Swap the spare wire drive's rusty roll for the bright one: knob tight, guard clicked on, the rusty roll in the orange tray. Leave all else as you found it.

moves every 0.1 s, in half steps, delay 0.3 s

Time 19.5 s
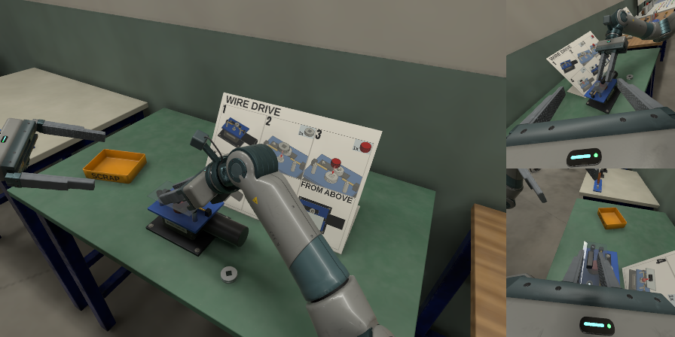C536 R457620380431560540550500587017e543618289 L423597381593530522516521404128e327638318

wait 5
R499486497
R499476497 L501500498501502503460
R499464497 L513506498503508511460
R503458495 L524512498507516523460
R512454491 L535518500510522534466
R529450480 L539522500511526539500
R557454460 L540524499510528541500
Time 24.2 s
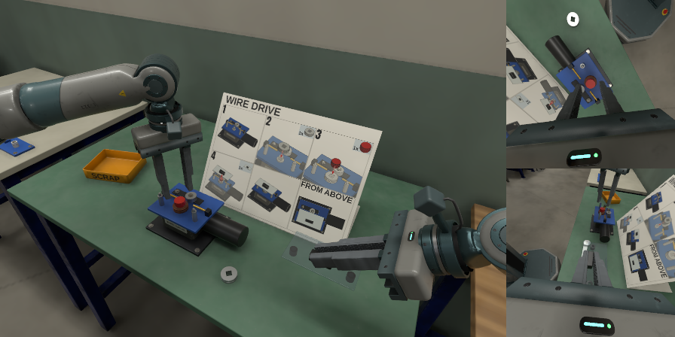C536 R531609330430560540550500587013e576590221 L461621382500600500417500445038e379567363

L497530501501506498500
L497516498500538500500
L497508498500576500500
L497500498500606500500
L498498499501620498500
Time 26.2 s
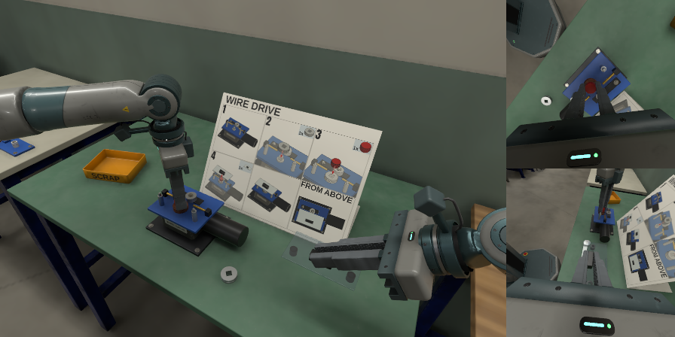C536 R531609330430560540550500587013e576590221 L461629382500600500462500593024e377566363

L497498498502454501500
L497498498502408501500
L497498498500370500500
L498498499500358500500e509516496
L498498499500354500500
L498498499500354500500
L498498499500354500500
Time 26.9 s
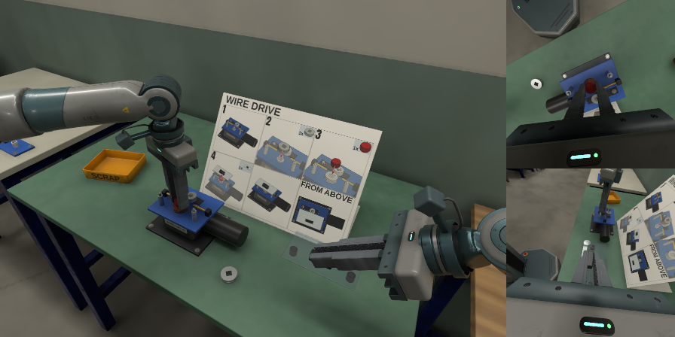C536 R531609330430560540550500587013e576590221 L461629382500600500424500565024e377567363

L498498499500354500500e510522495
L497498498500354500500
L497498498500354500500
L497498498500354500500
L497498498500352500500
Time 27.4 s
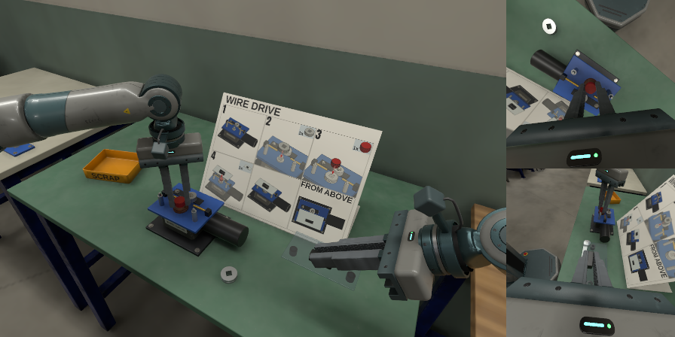C536 R531609330430560540550500587013e576590221 L461629382500600500405500468024e378570363

L497498498500352500500
L497498498500354500500e511526493
L497498498501354498500
L497498498500354500500
L497498498500354500500
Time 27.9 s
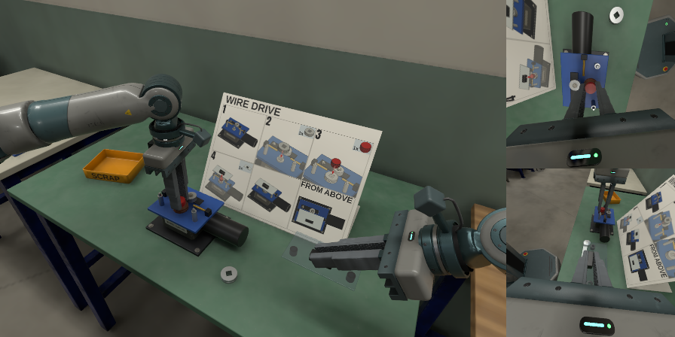C536 R531609330431560540550500587013e576590221 L461629382500600500479500402024e379574362

L497498498500354500500
L497498498500354500500e516530489
L497498498500354500500
R497498498 L497498498500354500500
L497498498500354500500
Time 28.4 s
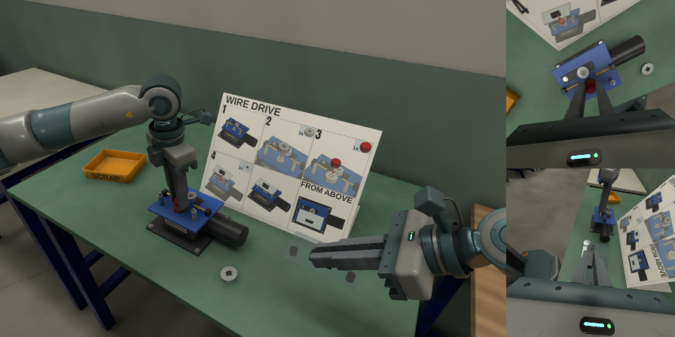C536 R531609330431560540550500587013e576590221 L461629382500600500573500432024e380579361

L497498498500352500500
L497498498500352500500e524534484
L498498499500354500500
L498498499500354500500
L498498499500354500500
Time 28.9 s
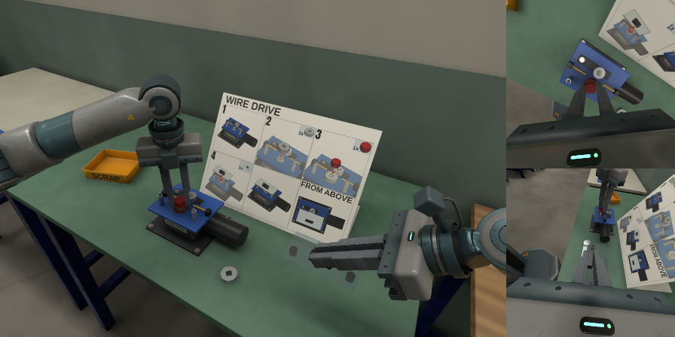C536 R531609330430560540550500587013e576590221 L461629382500600500596500528024e382585358

L498498499500360500500
L497498498500400500500e514512492
L497498498500444500500
hold
hold
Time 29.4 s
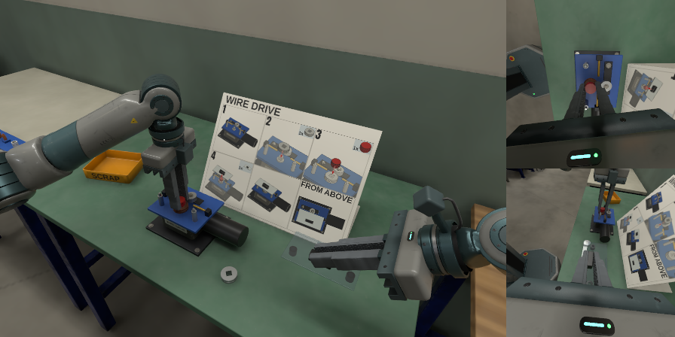C536 R531609330430560540550500587013e576590221 L461629382500600500527500596024e386593355

hold
hold
L498498499500546500510e482456522
L499498497500590500500e466410540
L498496499500628500500e456372550
L497496498500638500500e463384538
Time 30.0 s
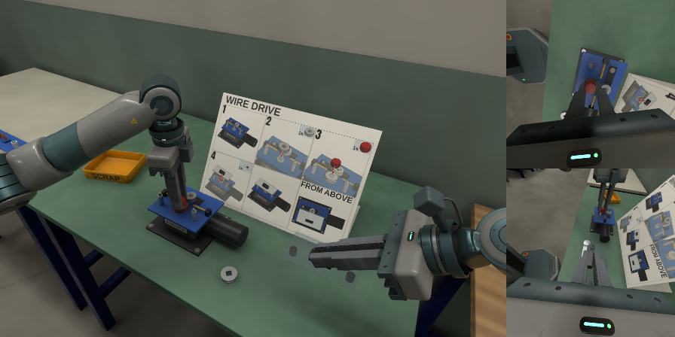C536 R531609330430560540550500587013e576590221 L461629382500600500512500599024e386593354

L494496499498642499500
L495498497498642499500
L497498498498642499500
L498498499498642499500
L498498499500644500500
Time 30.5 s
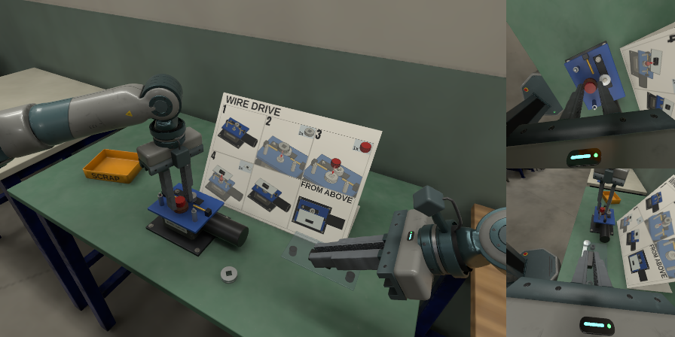C536 R531609330430560540550500587013e576590221 L461629383499600501578500562034e379574362

L497498498500644500500
L497498498500644500500
L497496498500642500500
L499498497498642499500
L498498499500642500500
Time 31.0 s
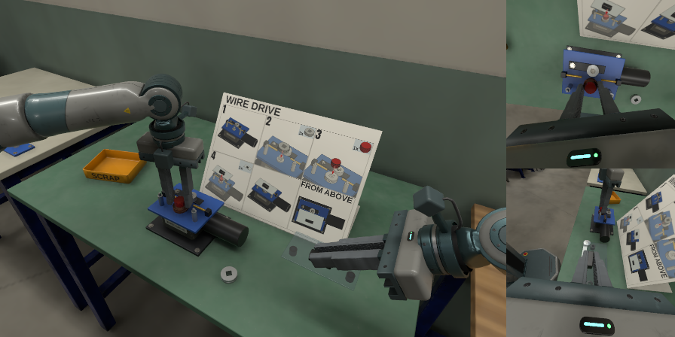C536 R531609330430560540550500587013e576590221 L461629382500600500594500467034e378569363

L498498499500642500500
L497498498500644500500
L497498498498644499500
L497498498498644499500
L497498498500642500500
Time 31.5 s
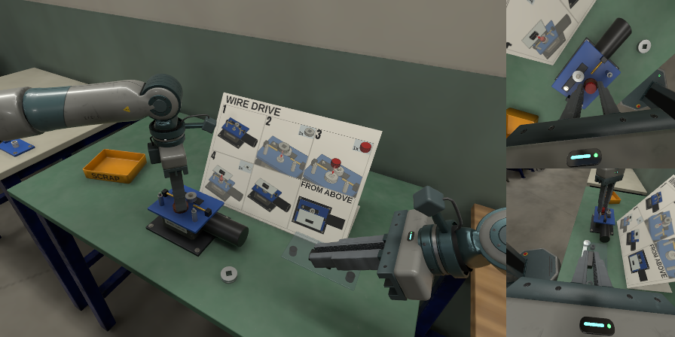C536 R531609330430560540550500587013e576590221 L461629383499600500523500403034e378566363

L498498499500642500500
L498496499501642498500
L498496499500644500500
L497498498500644500500
L498498496500644500500
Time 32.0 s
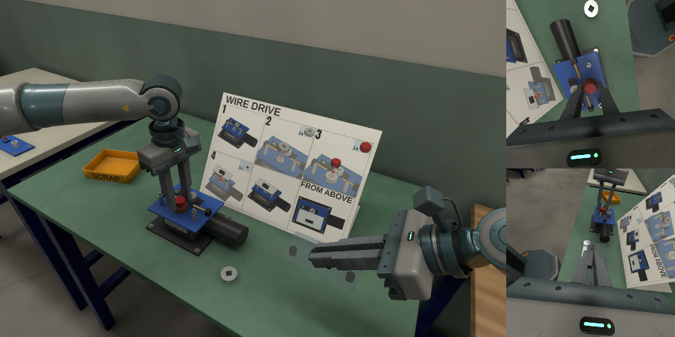C536 R531609330431560540550500587013e576590221 L461629382500600500430500429034e377564364

L498498496500642500500
L498498499500642500500
L498498499500642500500
L498498499500628500466
L497498498500552500500
